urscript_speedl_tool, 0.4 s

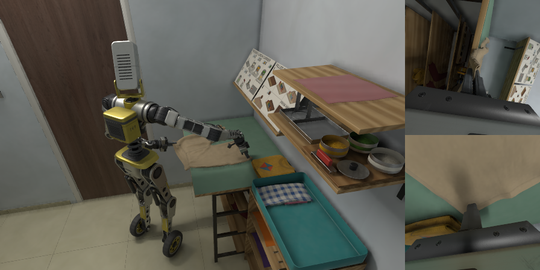R 275 1029 1332, 43 91 1, -3 0 100, 0. L -270 1034 1544, 88 24 41, 24 -97 5, 3. Base. Camera 1826, -3 53 85, 100 5 0

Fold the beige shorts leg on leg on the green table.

speedl(in_tool([0.000, -0.008, 0.003, 0.00, 0.00, 0.00]), a=5) # right
rq_move(255) # right
speedl(in_tool([0.000, 0.000, 0.000, 0.00, 0.00, 0.00]), a=5) # left
rq_move(244) # left
set_base([0.000, 0.000, 0.000])
